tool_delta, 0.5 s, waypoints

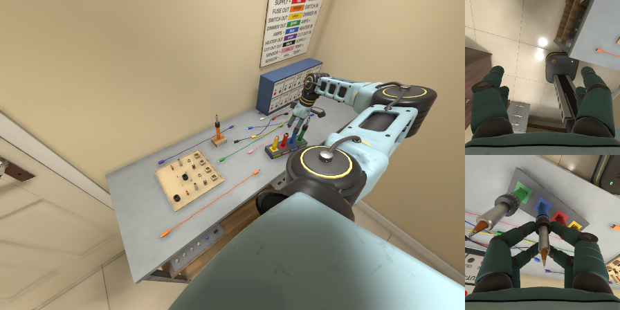R 295 485 591, -9 100 5, -53 -1 -85, 16, tips 19 -15 130, 19 17 130, -19 4 126, -19 -7 127. L -433 291 -79, 0 100 0, 62 0 78, 112, tips 19 66 131, 19 -66 131, -19 -66 131, -19 66 131. Base. Head -52 50. Camera 619, 0 76 65, 100 0 0

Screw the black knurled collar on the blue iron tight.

R500498500502500513485t500515494i500476489m500488493r500513493 L500500500 B500500500 E501500
